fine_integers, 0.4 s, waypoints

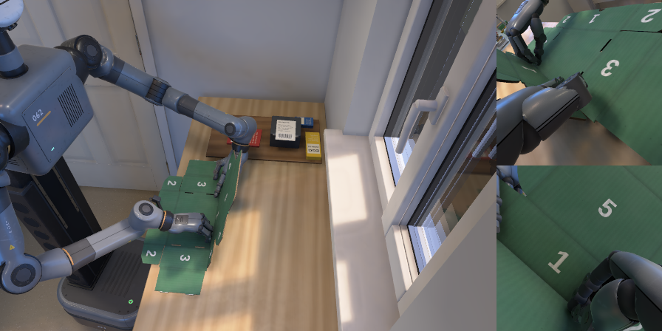R 522 -33 837, 41 11 -90, 87 24 43, 0, tips 16 48 120, 24 53 124, 6 51 124, -13 52 121. L 542 220 820, 2 9 -100, 14 99 9, 43, tips 60 -91 67, 34 -149 88, 6 -152 103, -22 -146 95. Base. Camera 818 -642 1896, -16 65 -74, 97 24 0
52228,-3326,83732,17101,22498,4951,0,1580,4790,12012,2406,5348,12440,560,5134,12431,-1299,5165,12076,54220,21957,82046,2267,31205,1355,4332,5952,-9057,6718,3413,-14880,8840,560,-15198,10271,-2206,-14588,9536,0,0,0

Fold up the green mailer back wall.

52252,-3422,82995,17161,22524,4896,40,1978,6814,11114,2304,3823,11733,560,4329,12029,-1338,5200,12073,53621,25241,82139,2250,31213,1477,4170,5859,-9053,6717,3314,-14385,9432,560,-15378,9895,-2230,-14793,9166,-1,0,-1
